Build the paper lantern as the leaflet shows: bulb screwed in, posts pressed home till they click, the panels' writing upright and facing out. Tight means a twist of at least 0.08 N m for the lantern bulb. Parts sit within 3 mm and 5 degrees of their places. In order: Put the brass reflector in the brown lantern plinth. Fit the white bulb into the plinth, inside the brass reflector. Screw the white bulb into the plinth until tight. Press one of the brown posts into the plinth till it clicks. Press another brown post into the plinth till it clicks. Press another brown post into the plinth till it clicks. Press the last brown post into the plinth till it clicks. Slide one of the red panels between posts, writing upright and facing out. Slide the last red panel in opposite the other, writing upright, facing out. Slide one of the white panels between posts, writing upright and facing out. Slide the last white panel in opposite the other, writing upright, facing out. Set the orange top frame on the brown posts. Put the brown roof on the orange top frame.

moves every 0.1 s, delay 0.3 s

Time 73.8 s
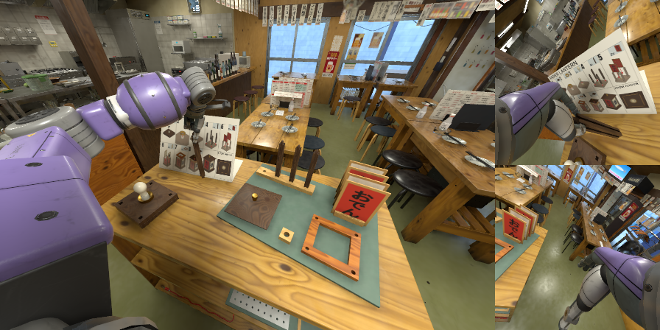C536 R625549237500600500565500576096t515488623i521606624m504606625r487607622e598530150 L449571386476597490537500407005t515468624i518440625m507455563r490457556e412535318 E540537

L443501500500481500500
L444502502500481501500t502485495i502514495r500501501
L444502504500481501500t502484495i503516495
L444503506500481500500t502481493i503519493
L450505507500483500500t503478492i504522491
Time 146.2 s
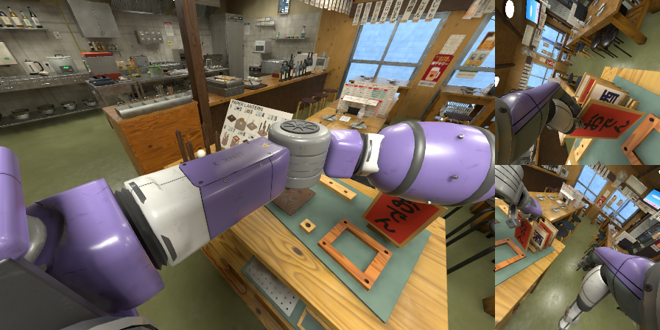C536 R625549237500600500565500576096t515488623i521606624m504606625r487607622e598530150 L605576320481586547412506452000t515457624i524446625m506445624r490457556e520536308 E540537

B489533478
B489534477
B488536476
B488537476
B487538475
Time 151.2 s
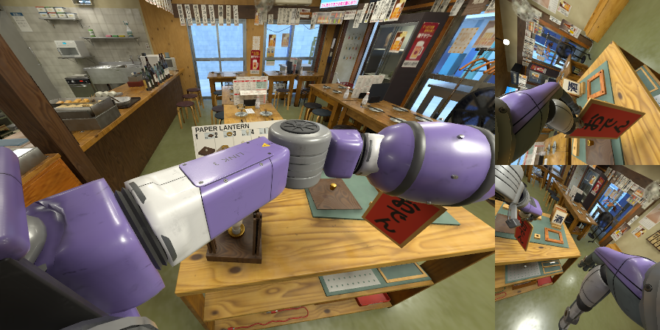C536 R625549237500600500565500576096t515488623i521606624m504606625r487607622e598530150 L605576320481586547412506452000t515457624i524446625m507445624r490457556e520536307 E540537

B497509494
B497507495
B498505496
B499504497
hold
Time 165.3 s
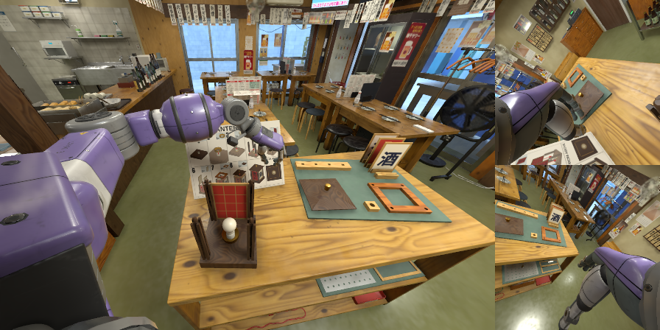C536 R625549237500600500565500576096t515488623i521606624m504606625r487607622e598530150 L521584367509596525401507511016t515468625i524438626m506438625r490460566e427539327 E540537

B529471506
B531469506
B533467506
B534465507
B536463508
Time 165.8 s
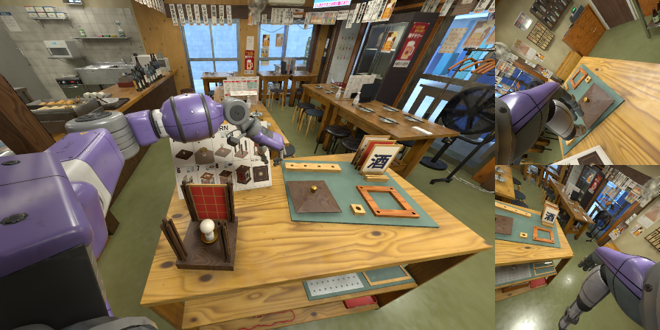C536 R625549237500600500565500576096t515488623i521606624m504606625r487607622e596530150 L521584367509596525401507511016t515468625i524438626m506438625r490460566e425539327 E540537

L501500500 B538462508
B539461508
B540460508
B541460508
B541459508
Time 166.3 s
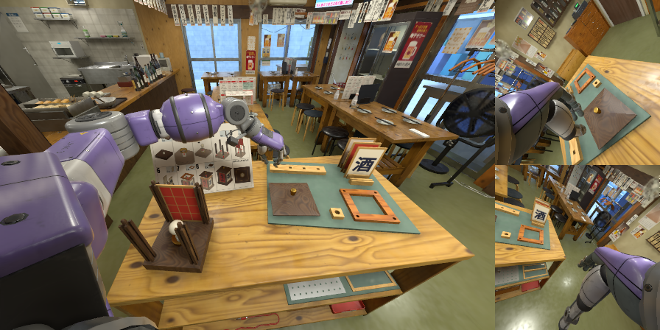C536 R625549237500600500565500576096t515488623i521606624m504606625r487607622e598530150 L521584367509596525401507511016t515468625i524438626m506438625r490460566e427539327 E540537

B541459509
B541459509
B540460508
B540460508
B539461508
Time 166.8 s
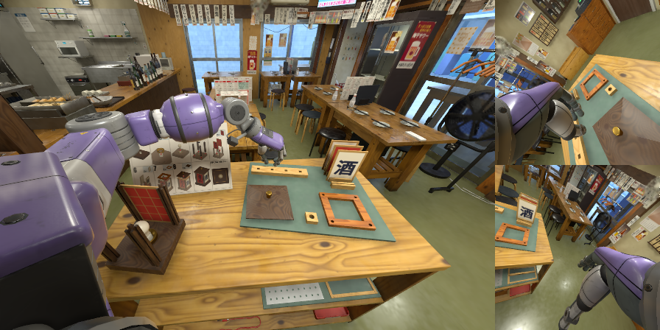C536 R625549237500600500565500576096t515488623i521606624m504606625r487607622e595530149 L521584367509596525401507511016t515468625i524438626m506438625r490460566e424539327 E540537

B538462508
B537463508
B535465508
B535465507
B533467507
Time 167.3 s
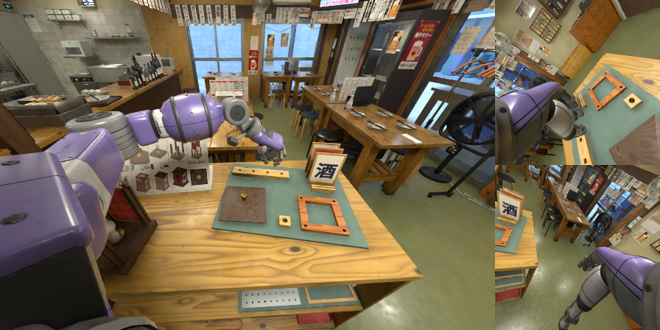C536 R625549237500600500565500576096t515488623i521606624m504606625r487607622e595530149 L521584367509596525401507511016t515468625i524438626m506438625r490460566e424539327 E540537

B531469506
B529471506
B526474505
B524476505
B521478504
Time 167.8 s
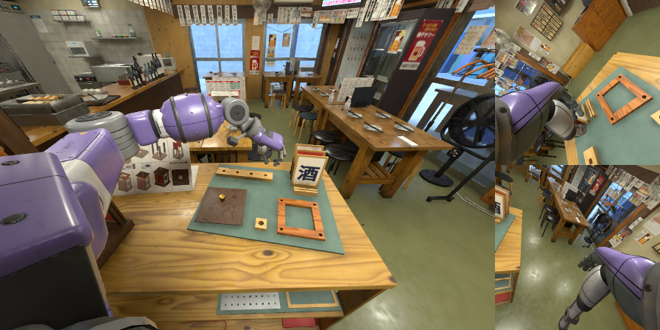C536 R625549237500600500565500576096t515488623i521606624m504606625r487607622e596530150 L521584367509597525401507511016t515468625i524438626m506438625r490460566e425539327 E540537

B519481504
B516484504
B513487503
B510490502
B507492501
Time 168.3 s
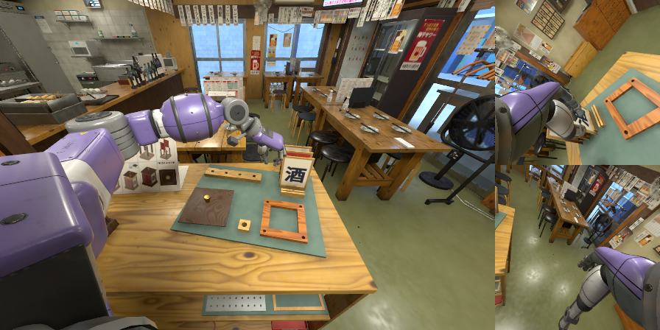C536 R625549237500600500565500576096t515488623i521606624m504606625r487607622e596530150 L521584367509596525401507511016t515468625i524438626m506438625r490460566e426539327 E540537

B504495501
hold
hold
L502500503499496500500
L506500506498491500500
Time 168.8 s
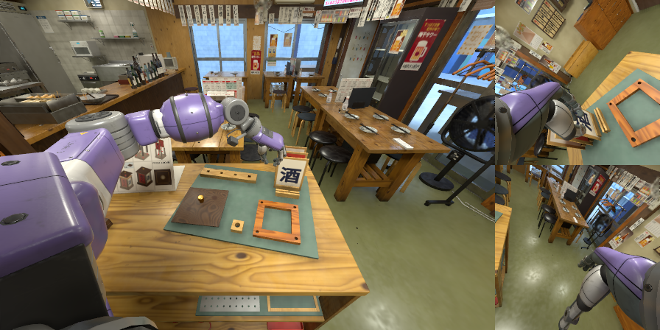C536 R625549237500600500565500576096t515488623i521606624m504606625r487607622e598530150 L521584367509597525401507511016t515468625i524438626m506438625r490460566e426539327 E540537

L510500508498487500500
L511500510498484500500
L511500511497482500500
L511499512497482499500
L512499512497482499500
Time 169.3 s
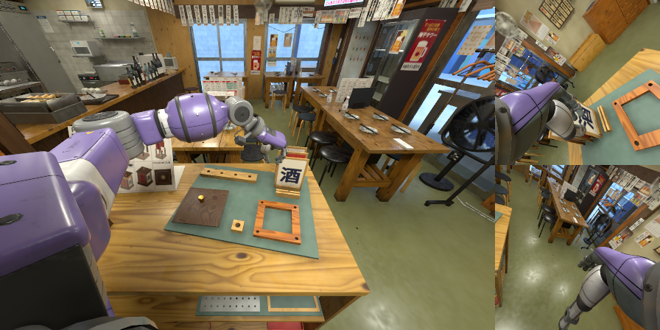C536 R625549237500600500565500576096t515488623i521606624m504606625r487607622e598530150 L523584369506597523400507496016t515468625i524438626m506438625r490460566e429540328 E540537

L512500512497482499500
L512500512497481499500
L512500512498481499500
L512500512498482499500
L511500512498482499500
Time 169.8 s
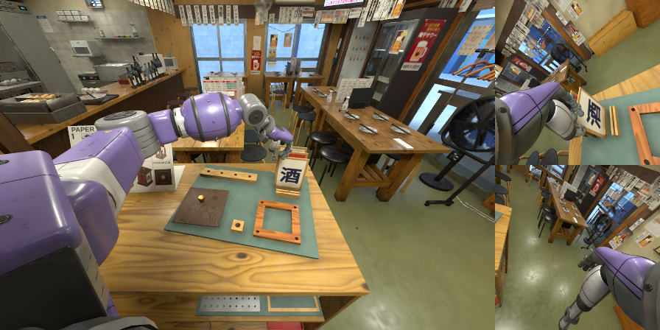C536 R625549237500600500565500576096t515488623i521606624m504606625r487607622e598530150 L530584376500598517408506461016t515468625i524438626m506438625r490460566e439541331 E540537

L511499512498481498500e519498504
L512499511498481498500e520497504
L512500511498482498500
L512501512498482498500
L511500512498482497500
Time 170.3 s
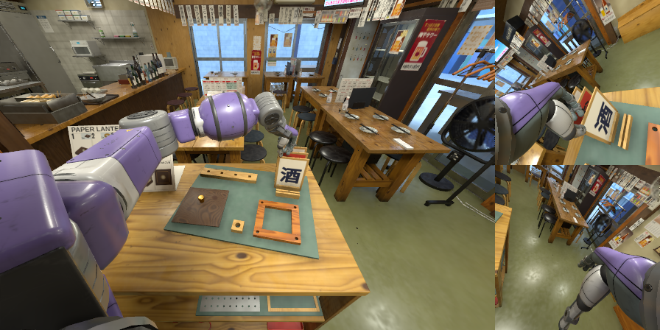C536 R625549237500600500565500576096t515488623i521606624m504606625r487607622e598530150 L536583382497599512427506432016t515468625i524438626m506438625r490460566e449540334 E540537

L511500511498482497500
L511500512499481497500
L511500512499482497500
L511500511499482497500
L510500510499483498500
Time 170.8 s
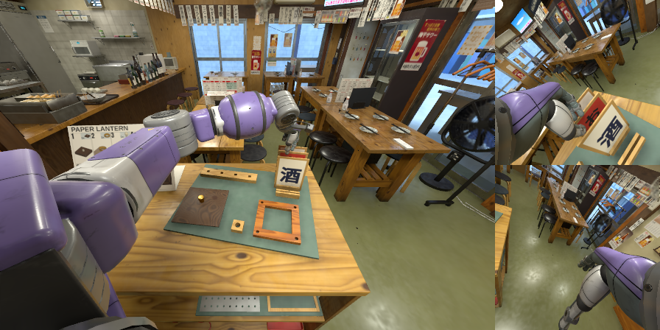C536 R625549237500600500565500576096t515488623i521606624m504606625r487607622e598530150 L541583387498600508450506414016t515468625i524438626m506438625r490460566e458541334 E540537

L509500509500486498500
L507500507500489498500
hold
L501499501
hold
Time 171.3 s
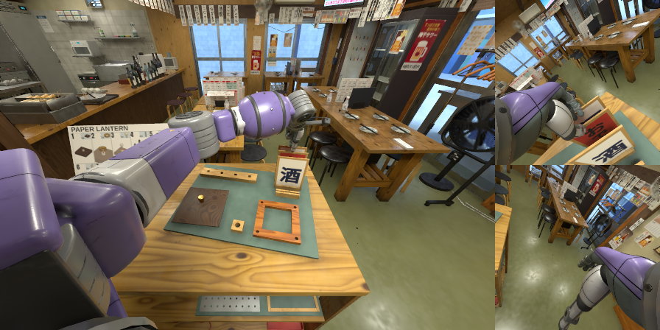C536 R625549237500600500565500576096t515488623i521606624m504606625r487607622e598530150 L547584393501600506478506403016t515468625i524438626m506438625r490460566e471541334 E540537

L500500500
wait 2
L501509500
L501518500
L501521500e502506499
L500517500
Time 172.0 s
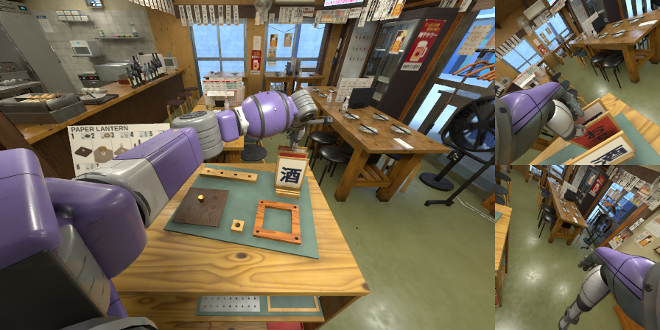C536 R625549237500600500565500576096t515488623i521606624m504606625r487607622e598530150 L547583393501600506481506402016t515468625i524438626m506438625r490460566e473541333 E540537

L500509500
hold
hold
L500500500
hold
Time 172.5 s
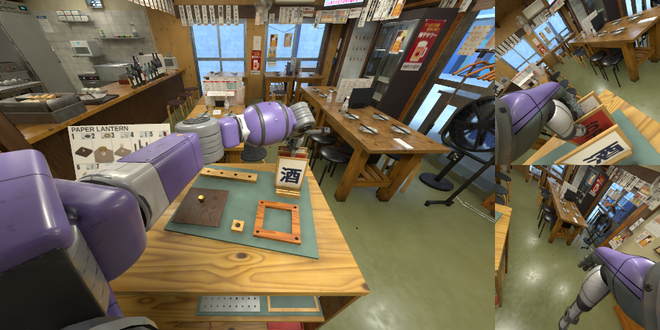C536 R625549237500600500565500576096t515488623i521606624m504606625r487607622e598530150 L548592393501600506481506402016t515468625i524438626m506438625r490460566e474544333 E540537

hold
Lt500494500i500506500m500504501
hold
Lt500494500i500507500m500505500
Lt500494500i500507500m500506500
Lt500495500m500506500
Lt500499499i499502499m500506499
Lt502478491i496512495m499509495r500500499
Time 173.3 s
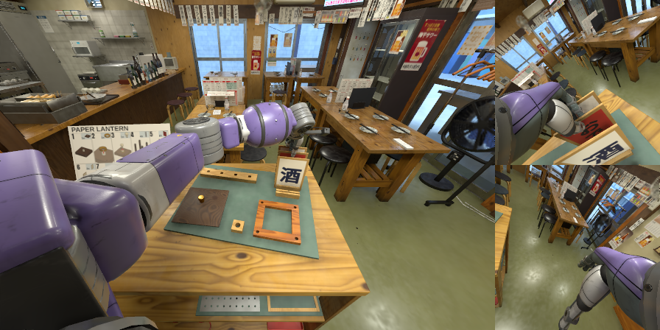C536 R625549237500600500565500576096t515488623i521606624m504606625r487607622e598530150 L548592393501600506481506402004t515462625i524444626m506443626r490460566e474544333 E540537

Lt506459477i494521490m498516489r500500497
Lt509448463i493527484m498522483
Lt509450464i493528484m497523484r500500497
Li492528484r500500497
hold
